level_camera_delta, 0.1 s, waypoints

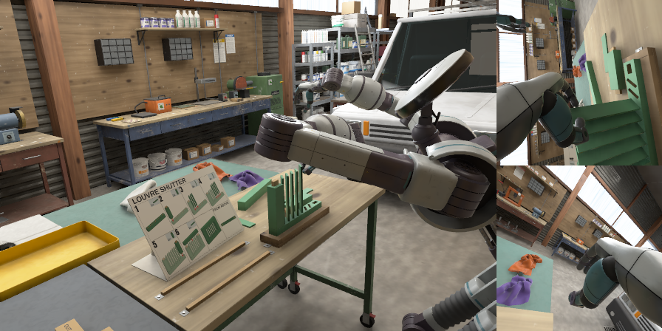R 260 283 1916, -25 87 42, -47 -49 73, 57, tips 22 19 153, 29 96 155, 6 97 155. L 189 472 1412, -79 61 -6, 8 0 -100, 18, tips 25 -31 134, 25 -83 136, 9 -56 79. Base. Camera 708, -2 30 95, 100 6 0

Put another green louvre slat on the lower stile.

R500499500500499499500t500500500i500500500m500499500 L502510500501500501485t500494498i501508497m500500500 B500500500
